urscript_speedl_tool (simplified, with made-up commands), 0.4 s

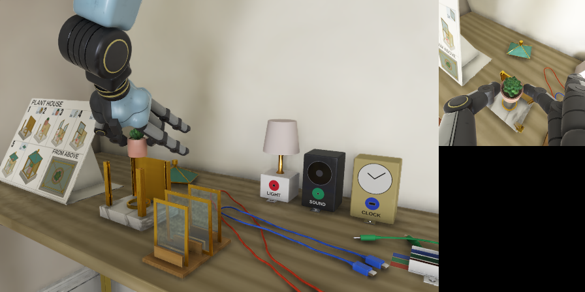R -191 130 746, 1 66 75, 100 0 -1, 41, tips 0 -34 176, 30 110 169, 0 31 178, -30 110 169. Camera 318, 0 19 98, 100 0 0

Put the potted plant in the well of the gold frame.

speedl(in_tool([-0.021, -0.001, 0.010, 0.00, 0.01, 0.00]), a=5)
rq_move(210)
set_thumb([0.000, 0.000, 0.000])
set_index([0.000, 0.000, 0.000])
set_middle([0.000, 0.000, 0.000])
set_ring([0.000, 0.000, 0.000])
